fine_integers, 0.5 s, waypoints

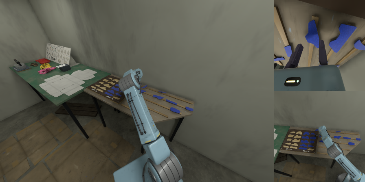R 671 -174 49, 1 0 -100, 84 -55 0, 47. Head -26 38. Camera 18 146 620, 71 -35 -62, -44 -90 0
67149,-17408,4948,27630,14932,94,4728,-4555,6634

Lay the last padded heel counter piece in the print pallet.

67020,-17519,2205,27872,14568,-11,4728,-4551,6635
